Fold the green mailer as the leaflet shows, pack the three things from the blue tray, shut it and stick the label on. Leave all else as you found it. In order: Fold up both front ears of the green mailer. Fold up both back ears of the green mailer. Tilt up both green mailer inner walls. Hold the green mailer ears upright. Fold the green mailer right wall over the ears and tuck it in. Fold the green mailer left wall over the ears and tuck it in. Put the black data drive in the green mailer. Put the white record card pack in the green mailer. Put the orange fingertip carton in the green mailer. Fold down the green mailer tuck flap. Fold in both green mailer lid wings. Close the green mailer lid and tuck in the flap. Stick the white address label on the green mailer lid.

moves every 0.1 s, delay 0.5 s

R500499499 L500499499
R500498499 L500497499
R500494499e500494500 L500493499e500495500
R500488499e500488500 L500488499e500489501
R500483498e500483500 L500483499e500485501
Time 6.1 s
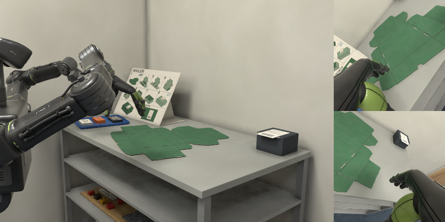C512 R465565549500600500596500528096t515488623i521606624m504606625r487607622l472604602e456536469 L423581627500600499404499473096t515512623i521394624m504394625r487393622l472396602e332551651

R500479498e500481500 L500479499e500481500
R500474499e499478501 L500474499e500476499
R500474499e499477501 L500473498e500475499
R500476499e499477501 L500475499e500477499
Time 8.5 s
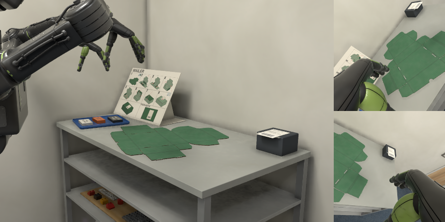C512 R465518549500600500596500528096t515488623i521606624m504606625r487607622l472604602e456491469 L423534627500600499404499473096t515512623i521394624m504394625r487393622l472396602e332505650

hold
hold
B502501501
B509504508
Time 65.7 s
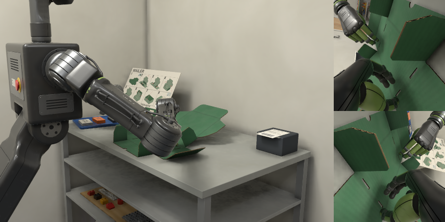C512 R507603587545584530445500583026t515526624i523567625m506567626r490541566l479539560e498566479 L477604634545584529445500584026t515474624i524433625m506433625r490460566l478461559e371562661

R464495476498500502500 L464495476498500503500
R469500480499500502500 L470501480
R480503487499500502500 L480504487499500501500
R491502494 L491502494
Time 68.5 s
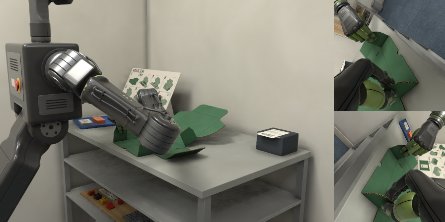C512 R482598571529594519445500583000t515538624i521551625m506550625r491540561l480539555e497562470 L452599617529594519445500584000t515460624i524448626m507448625r490460560l479460555e360556663

R509499505489500516500 L508498505489500516500
R509500505488500517500m498484491r500501499l500501499 L508499505489500517500
R509501505489500516500 L508499505490500516500i495517492r500498499
R510502506489500516500 L509500506490500516500
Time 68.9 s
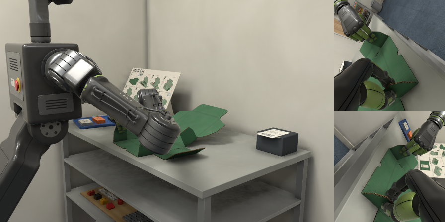C512 R482598571526595518445499583000t515538624i520550625m506550625r490541558l479539553e497562470 L453599618526595517445500584000t516460624i524448626m509448625r490459557l479459552e361556663

R512503507489500515500 L512501508490500516500
R514504509490500513500 L514501509491499514500
R515505509494500508500 L514502509494499509500
R514506508497500503500t502532484r499501499l500501500 L513503508
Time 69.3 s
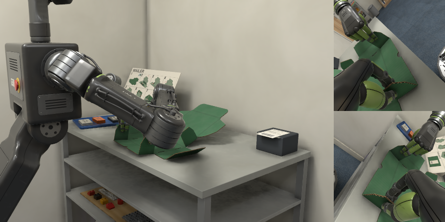C512 R485597572503600503445500583000t515538624i520550625m506549625r490542557l478541551e501561478 L455599619503600502446500584000t516460624i524448626m509448624r490458556l478458551e371556664

R513509507 L512506508
R513512507 L512509509501500500500
R513515507500501499500t504531484i499484492 L512512509502500499500m496515491
R512518507 L512515509
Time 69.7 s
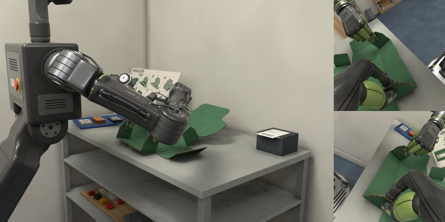C512 R489596575483598489444499583000t515538624i520550625m507549625r490542556l478541551e504561489 L459598622482598488445501584000t516460624i522448626m509448624r490457556l478458551e383558663

R510519505 L510518508
R507519503500499499500 L507518507
R504518502500499498500i495485493 L504517504501500499500t505470485
R502513500501500496500 L502512502503500497500
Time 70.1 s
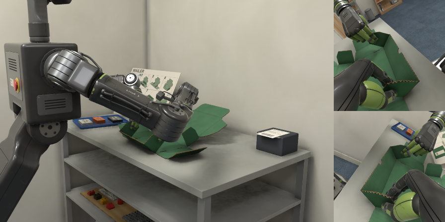C512 R495597579481598488445499583000t515538624i520550625m507550625r490543556l478542551e505561494 L465599625481597487446501584000t516459624i522448626m509447625r490457556l478458551e389558661

R500507498505500491500 L499507500507500492500e488499504
R498503497509500486500 L496504499510500486500
R496501497510500484500t504531485m498483489 L495502499511500484500
R496501498509500486500 L496502498510500486500
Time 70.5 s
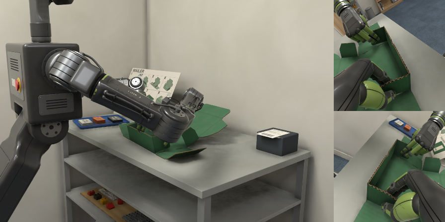C512 R499603582482598489445499583000t516538624i525550625m507549625r490543556l478542551e504562498 L470604629482598487445501584000t514459623i522448626m505446625r490457556l478458551e393559660

R498501499505500492500 L497502499506500492500
R499502500502500497500
R500502500
hold
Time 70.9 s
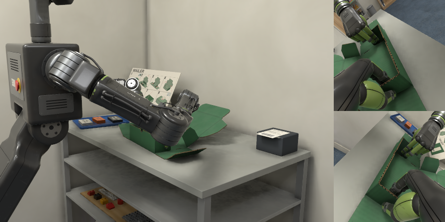C512 R500605582496600498445500583000t515539623i520551625m507550626r490543556l478542551e503563494 L470605629496600497446501584000t514459624i522448626m505447625r490457556l478458551e389559661

hold
Rt503531485 L499499500500500500500
hold
Lt504470485
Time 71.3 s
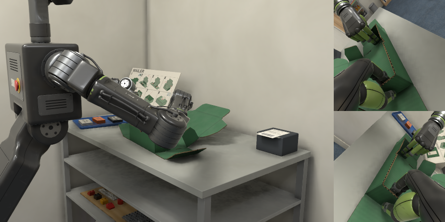C512 R500605582505600504445500583000t515538624i520550625m506550626r490543556l478542551e502564489 L470605629506600503446501584000t514459624i522448626m505447625r490457556l478458551e383559662

hold
L500499500500500500500
hold
hold
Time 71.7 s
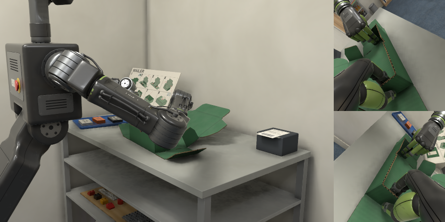C512 R499604582505600504444500583000t515538624i520550625m506550626r490543556l478542551e502564489 L470605629505600502446501584000t514459624i522448626m505447625r490457556l478458551e383559662

hold
Rt502530485m499483488
Lt501484494i499510496m500508496
Lt500499500i500501500m500501500
Lt500502500i500498500m500498500
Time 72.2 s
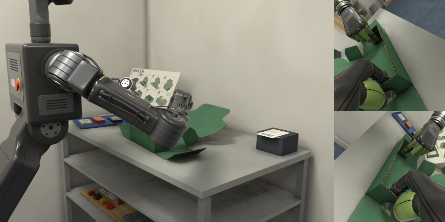C512 R500604582505600504445500583000t515538624i520550625m506550626r490543556l478542551e502564489 L470605629505600502446501584000t514459624i522448626m505447625r490457556l478458551e383559662

Lt500504500i499496500m500496500
L499500499t500510499i500489500m500489499r500501502l500501501
Lt501513500i500486499m501489500r500504504l501502505
Lt501508500i502490499r500501505l500501504
Li502496499m501497500r500501503l501502504
Lr500499504l500501504
Ll501501504
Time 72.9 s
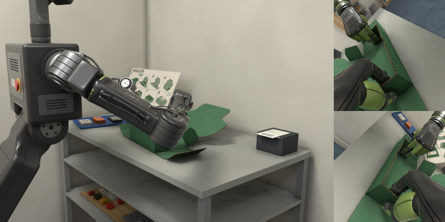C512 R500604582505600504445500583000t515538624i520550625m506550626r490543556l478542551e502564489 L470605629505600502446501584002t514462624i522445626m505445626r490457556l478458551e383559662

Rt501530485m498482488 Lr500499503l500499503
Lr500500502l500500502
Ll500500501
Lr500501501
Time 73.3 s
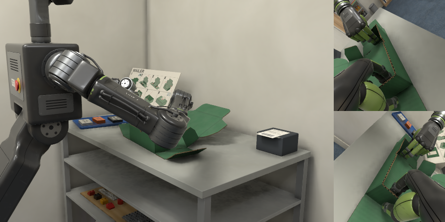C512 R500604582505600504445500583000t515538624i520550625m506550626r490543556l478542551e502564489 L470605629505600502446501584024t515473624i523433625m506434625r490459561l478460555e383559662

Lr500501501
L506493504504500496500
L518483512508501490500
L528479518509502486500
L533484520509502485500
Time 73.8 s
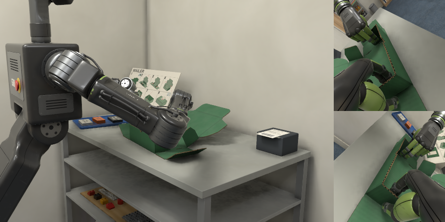C512 R500604582505600504445500583000t515538624i520550625m507550626r490543556l478542551e502564489 L470605629505600502446501584024t515473624i524433625m506434625r490459565l478461560e383559662

L534492520508501487500t500501500i500499500m501499500
L534500521507500488500
L526503516506500491500m500499500
L511503507
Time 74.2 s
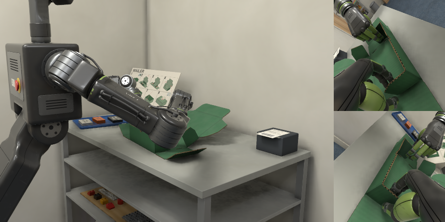C512 R500604582505600504445500583000t515538624i520550625m507550626r490543556l478542551e502564489 L476601633515598509447500585024t515473624i524433625m506434625r490460566l478461560e384558662

hold
Rt500530486m497481487
L499499499t500496500i500503500m500505500
hold
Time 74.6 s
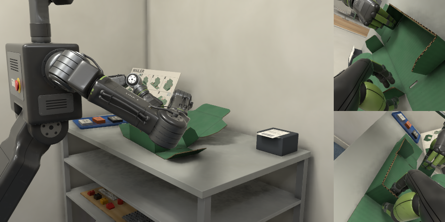C512 R500604582505600504445500583000t515538624i520550625m507550626r490543556l478542551e502564489 L491598642533592520448500585026t515474624i524433625m507433625r490460566l478461560e390558661

Li500503500m500505500
Lt500497500i500504500m500505500
Lt500497500m500505500
Lt500497500i500504500m500505500
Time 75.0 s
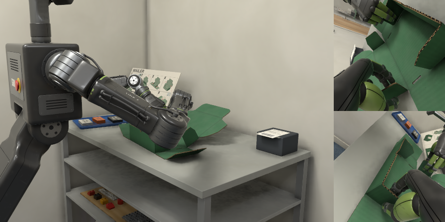C512 R500604582505600504445500583000t515538624i520550625m507549625r490543556l478542551e502564489 L493599643535591521448500585026t515474624i524433625m506433625r490460566l478461560e391559660

Lt500497500i500504500m500505500
Lt500497500i500504500m500505500
Lt500497500i500504500m500505500
Lt500497500i500504500m500504499
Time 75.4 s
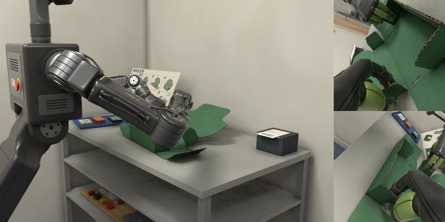C512 R500604582505600504445500583000t515538624i520550625m507549625r490543556l478542551e502564489 L493599643535591521448500585015t515469624i524437625m506440625r490460566l478461560e391559660

Lt500496500i500504500m500503499
Lt500501500i500504500m500501500
Li500504500
Lt500494498i499502499m500503498
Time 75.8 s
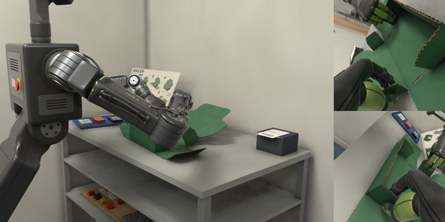C512 R500604582505600504445500583000t515538624i520550625m507549625r490543556l478542551e502564489 L493599643535591521448500585006t515465624i524442625m506446626r490460566l478461560e391559660

Lt502480493i498506497m499509495r500500498l501499498
Lt504469487i497511494m499514492r500500497
Lt504469485i497513493m499516491l501500497
Lr500500497l500500498
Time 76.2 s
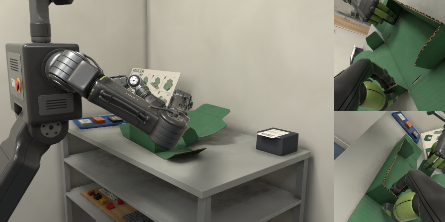C512 R500604582505600504445500583000t515538624i520550625m507549625r490543556l478542551e502564489 L493599643535591521448500585002t515465624i524447625m506448626r490460566l478461560e391559660

Lm500516490r500500497l500500498
Li498513494l500500498
Lr500500497l501499498
L498500499501500498500
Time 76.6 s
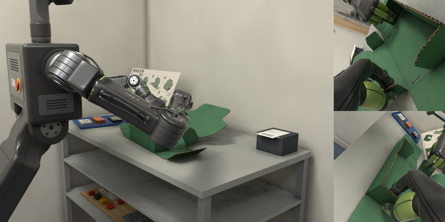C512 R500604582505600504445500583000t515538624i520550625m507549625r490543556l478542551e502564489 L493599643535591521448500585000t515461624i523448624m504448625r490460564l479460558e391559660

L493502496505500493500r500499497l500499498
L489504494508500488500
L487507492508500486500
L487509492508500487500r499499498l500499498
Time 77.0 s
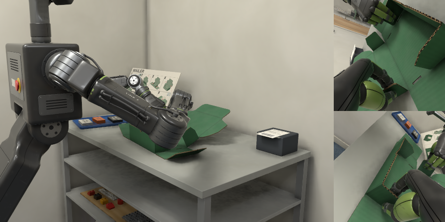C512 R500604582505600504445500583000t515538624i520550625m507549625r490543556l478542551e502564489 L493599643535591521448500585000t515460623i521448624m507448625r490460561l479460555e391559660

Rt499530486i499485493m498480486 L487511492507500490500
L488514493505500492500
L489516494504500495500
Ri498488494m499482487 L490518495503500497500
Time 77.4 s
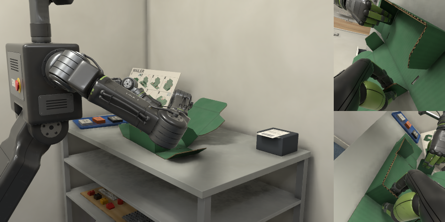C512 R500604582505600504445500583000t515538624i520550625m506549625r490543556l478542551e502564489 L491599641546584528448500585000t515460623i521448624m507449625r490459558l479459553e385561661

L492519496502500498500
Ri498489495 L494520498503499499500
L497519499506499500500
Ri497490496m499482488 L499518500507500499500t506470485m498514493r500499500
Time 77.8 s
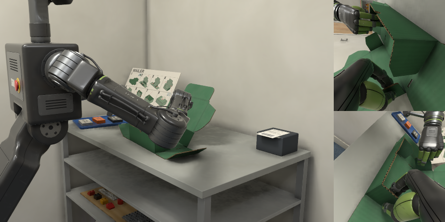C512 R500604582506600504445499583000t514538624i522550625m506549625r490543556l478542551e502564489 L486601639560572536448501586000t514460623i521448624m507449624r490458556l478458551e375564660

Rt500530486i497491496 L500515501508500498500
L499512501507500498500
Rt500529486i496489495 L500512501504500499500
L500512502
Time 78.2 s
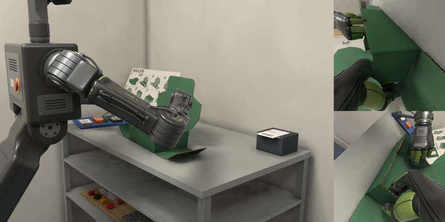C512 R499604582506600505445499583000t514538624i524550625m505549625r490543556l478542551e502564489 L483605636564566540448499585000t513461623i521449624m507449623r490458556l478458551e370567658

hold
Ri497487494m498481487
R501500501500500500500
hold
